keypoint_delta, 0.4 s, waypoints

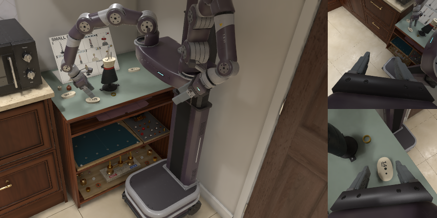R -355 1021 1568, 53 84 13, 23 0 -97, 73. L 110 650 1015, -68 70 22, 32 1 95, 69. Base. Camera 1884, 4 58 81, 100 -7 0

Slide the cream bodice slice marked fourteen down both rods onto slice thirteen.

R510547498498501500500501501 L501500500500500500500500500 B500500500
